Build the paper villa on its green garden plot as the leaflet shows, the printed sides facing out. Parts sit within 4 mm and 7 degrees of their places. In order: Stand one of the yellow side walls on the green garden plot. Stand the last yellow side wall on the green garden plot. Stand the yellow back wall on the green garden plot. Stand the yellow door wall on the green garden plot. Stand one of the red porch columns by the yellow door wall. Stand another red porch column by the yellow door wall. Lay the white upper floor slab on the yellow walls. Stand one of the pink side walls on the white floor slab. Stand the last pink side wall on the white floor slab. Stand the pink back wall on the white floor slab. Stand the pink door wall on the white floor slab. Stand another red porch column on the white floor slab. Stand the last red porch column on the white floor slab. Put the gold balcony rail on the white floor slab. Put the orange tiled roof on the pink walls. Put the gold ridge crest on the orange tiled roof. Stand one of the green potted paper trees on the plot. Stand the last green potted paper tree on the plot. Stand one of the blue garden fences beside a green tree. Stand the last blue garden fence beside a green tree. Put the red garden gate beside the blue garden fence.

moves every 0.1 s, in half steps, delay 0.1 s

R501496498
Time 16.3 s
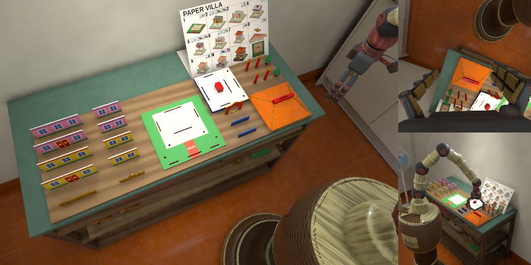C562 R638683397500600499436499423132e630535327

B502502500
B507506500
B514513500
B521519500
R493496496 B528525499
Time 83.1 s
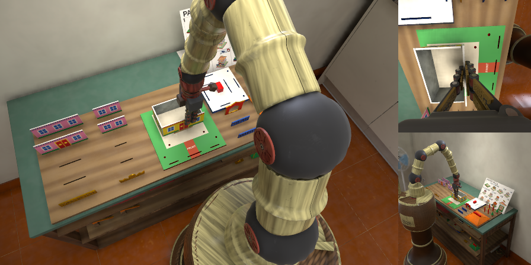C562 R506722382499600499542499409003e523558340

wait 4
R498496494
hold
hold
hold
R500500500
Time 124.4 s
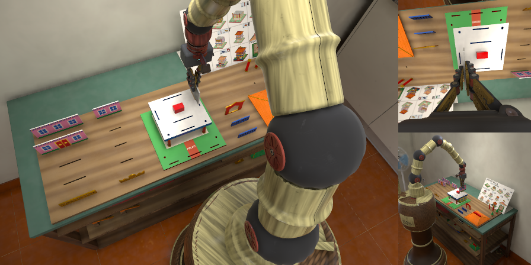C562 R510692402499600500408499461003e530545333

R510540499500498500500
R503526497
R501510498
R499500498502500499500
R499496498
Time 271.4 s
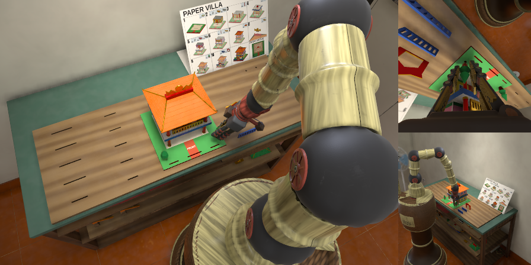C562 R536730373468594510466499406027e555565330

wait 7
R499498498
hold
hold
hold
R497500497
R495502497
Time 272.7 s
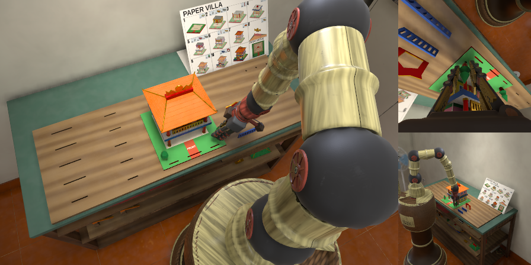C562 R536730374468594511466499406027e555566330

R497504497
R499504498
R501504496
R499504496
R499506496
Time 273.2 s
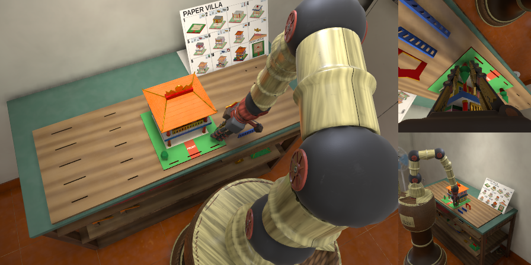C562 R535732374468594511466499406027e555568331

R499508496
R501508496
R501506498
hold
R499500498
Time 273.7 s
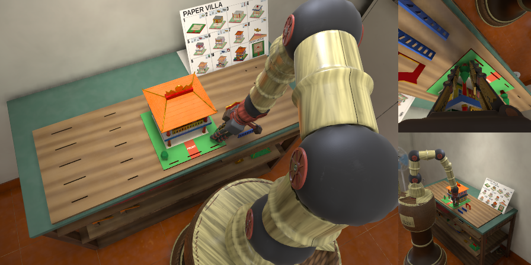C562 R535734373468594511466499406027e555570331

hold
hold
R499498496500500500519
hold
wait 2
R501498498
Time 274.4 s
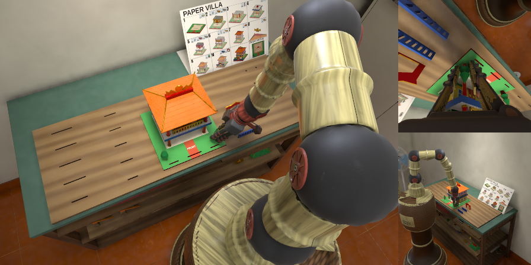C562 R535734373468594511466499406028e554570331

hold
hold
hold
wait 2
R503484497500500500495
R509470495
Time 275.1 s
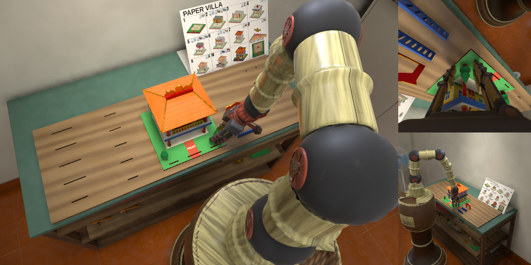C562 R535734373468594511466499406046e555570331

R515454494
R520446490500498500500
R528450488499494496500
R538464487498486492500
R541480492497476488500
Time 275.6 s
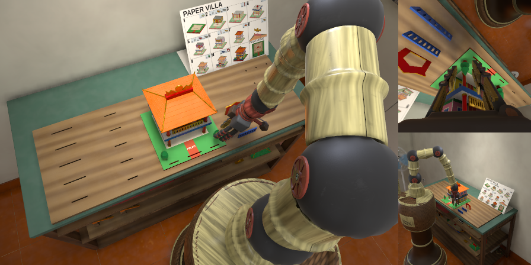C562 R539724372468594510467499405041e557561327

R544490502496468487500
R544498508495464485500
R543502512497462484500
R541502511499462482500
R541502511501462481500
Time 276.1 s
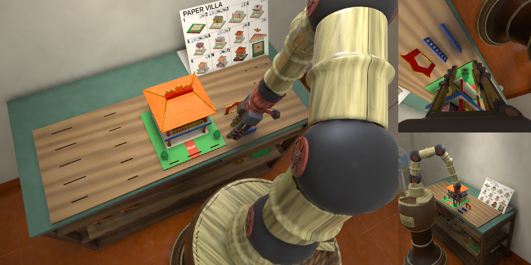C562 R550722373477597501493499400041e560558333

R539502511501462483500
R539504513501462483500
R540504515503464482500
R542506515506464484500
R541516513506468486500
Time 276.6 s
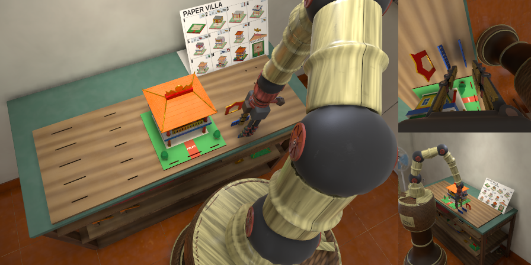C562 R560724376491600497525499403041e560558338

R539526511505474488500
R527540507502484491500
R511546503
R502542499
R499528498502500499500
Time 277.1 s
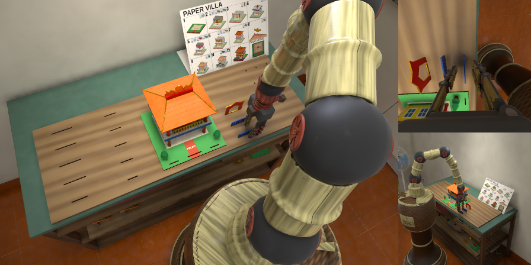C562 R567732379500600498543498410041e562564343

hold
R501502496
hold
hold
hold
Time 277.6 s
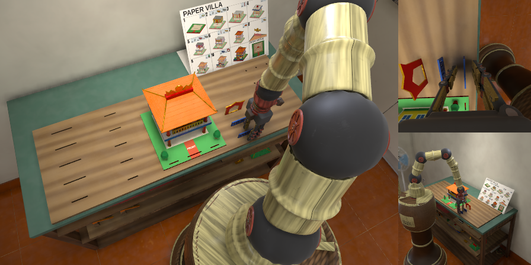C562 R567736379500600499543499410041e562568345

R499496498500500500460
hold
hold
hold
hold
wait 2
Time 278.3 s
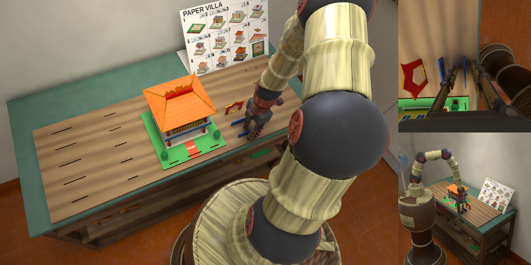C562 R567736379500600499543499410037e562567345

hold
hold
hold
hold
hold
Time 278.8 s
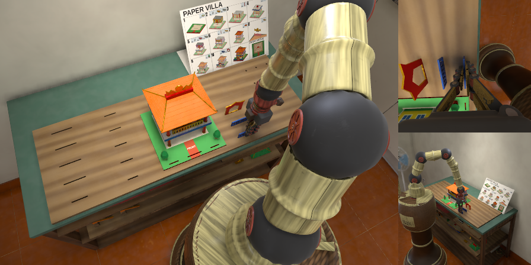C562 R567736379500600499543499410003e562568345

hold
hold
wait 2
R499486498
R499474498
R494458493
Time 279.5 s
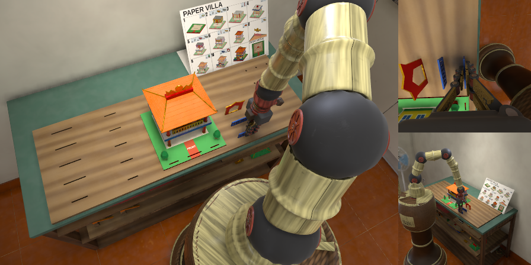C562 R567735379500600499542499409003e562567345

R482448489
R458450477
R431460464
R411476451
R401486446
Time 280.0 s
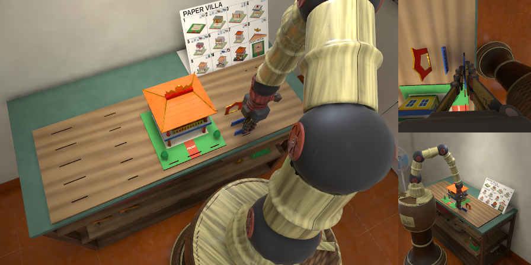C562 R560725375500600499542499409003e556558338

R398492445
R398492445
R398492445
R398494445
R396494445
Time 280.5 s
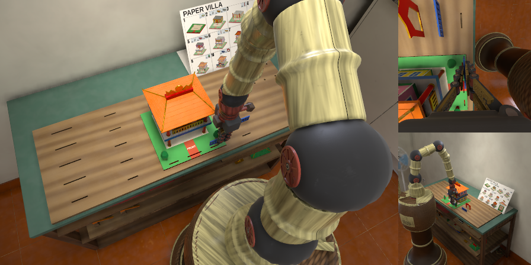C562 R534723362501600499543499409003e539553331

R396494445501500504500
R396492445
R398494445
R401504454
R410516464
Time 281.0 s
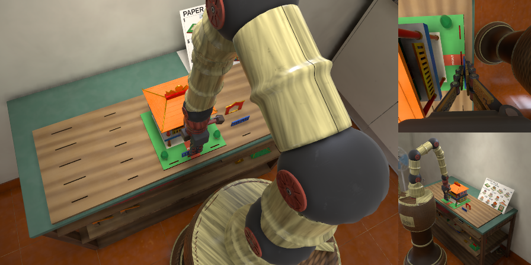C562 R509721349501600500543500410003e521552323

R433530484
R458538500
R483536505
R494526502
R500512500
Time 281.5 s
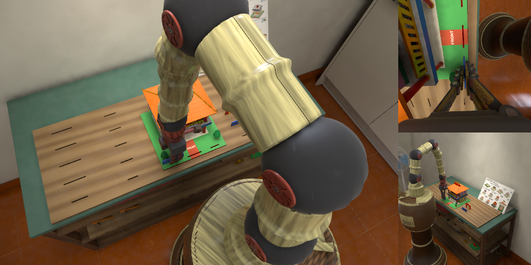C562 R494728345501600499543499410003e509558324

Re488502522
hold
Re492498517
hold
hold
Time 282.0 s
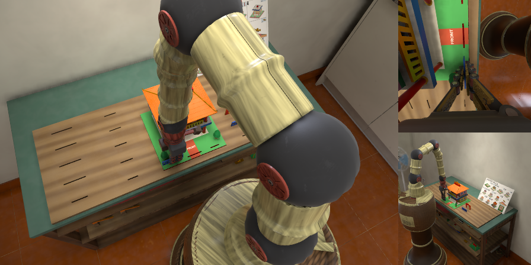C562 R494731345500600500543500410003e508559326

hold
hold
hold
R502498499
hold
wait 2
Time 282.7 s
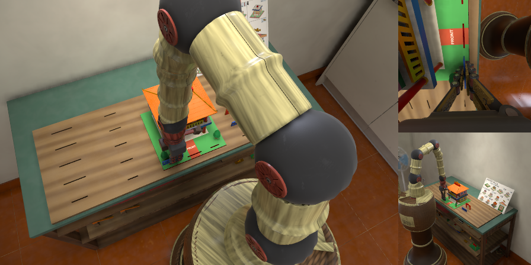C562 R494731345500600499543499410003e508560326

R506498498
R508498500
R506500500
R504502499
R502506499
R502506499
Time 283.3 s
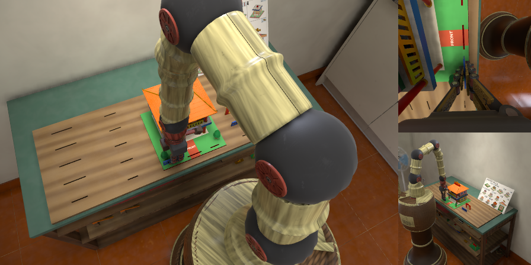C562 R495731345500600499543499409003e508560327

R502508499
R502510499
R502514499
R502510499
hold
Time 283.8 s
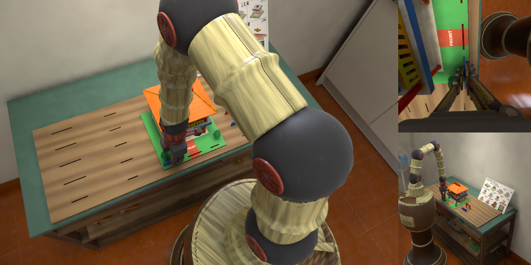C562 R495734345500600499543499410003e507562328

hold
R501498498500502500516
hold
hold
hold
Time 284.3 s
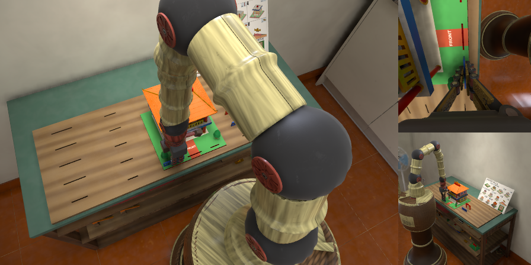C562 R495735345500600499542499409003e507563328

hold
R500498500
hold
hold
hold
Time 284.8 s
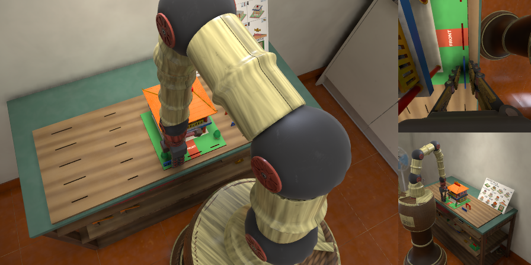C562 R495735345500600499542499409022e507563329

hold
R502484499500500500504
R504468499
R505452496
R510444493
R531444499
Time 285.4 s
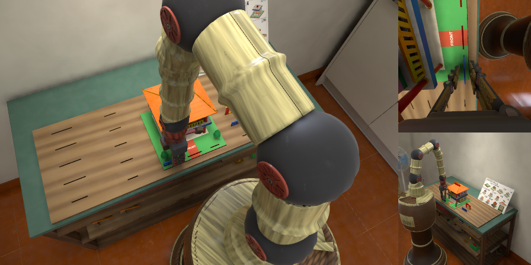C562 R495728345500600499542499409026e509558326

R556448513
R582464532
R598478548
R607490558
R609494564
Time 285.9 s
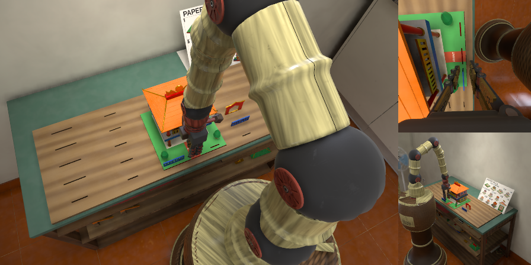C562 R512719352499600499542500409026e523550324

R609494564
R607494565501498498500
R605494561
R605496561
R602500564
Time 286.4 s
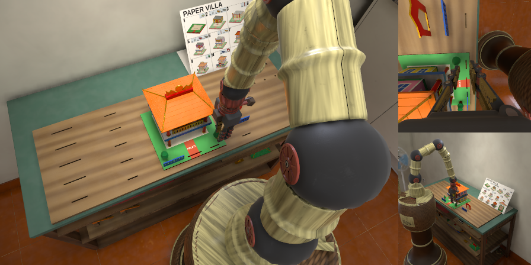C562 R538718368499600499543499410026e541550332

R593508568
R575520572
R554532570
R528540560
R508546550
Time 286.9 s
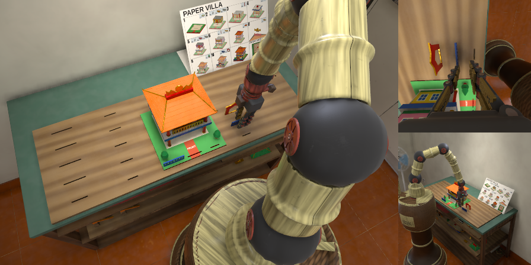C562 R557723385499600499543499410026e554557341

R498548530
R497548511
R499538498
R499528496
R500512500
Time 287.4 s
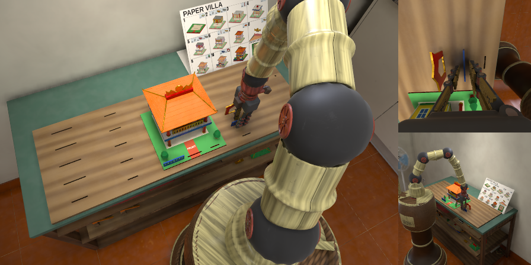C562 R557735391500600499543499410026e555568350

hold
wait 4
R499496496
hold
hold
hold
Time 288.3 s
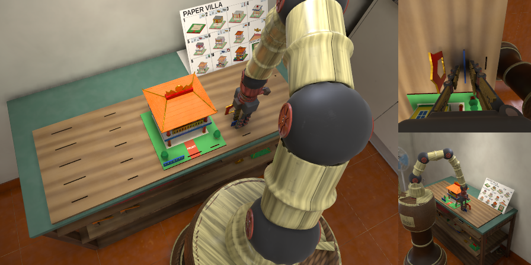C562 R557736391500600499543499410026e554570351

R501498498500500500474
hold
hold
R499496498
hold
hold
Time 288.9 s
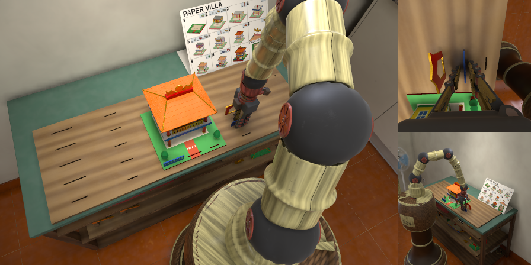C562 R557736391500600499543499410019e555570351

hold
hold
hold
hold
hold
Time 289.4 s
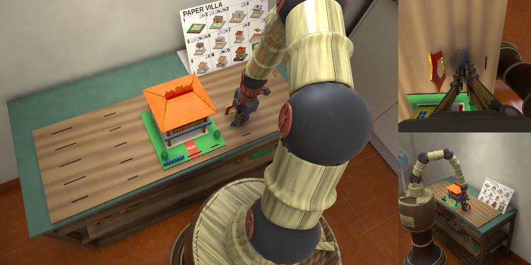C562 R557736391500600499543499409003e554570351

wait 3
R499486498
R501474496
R503466489
R505464474
R499462452
